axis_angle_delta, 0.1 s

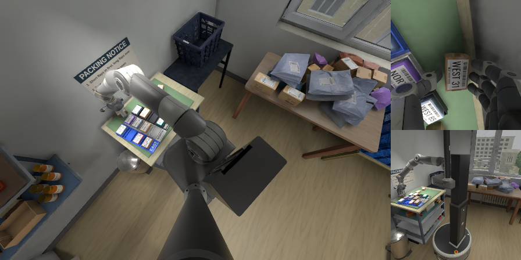R 776 224 54, 19 5 -98, 98 -2 19, 58, tips 0 -42 176, 30 40 178, 0 40 178, -30 40 178. Base. Camera -18 120 984, 27 -24 -93, -66 -75 0

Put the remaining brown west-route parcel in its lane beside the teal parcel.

position: 0.0 0.0 0.0; gripper: 5.2; thumb: 0.0 0.5 0.0; index: 0.0 -0.5 0.0; middle: 0.0 -0.5 0.0; ring: 0.0 -0.5 0.0
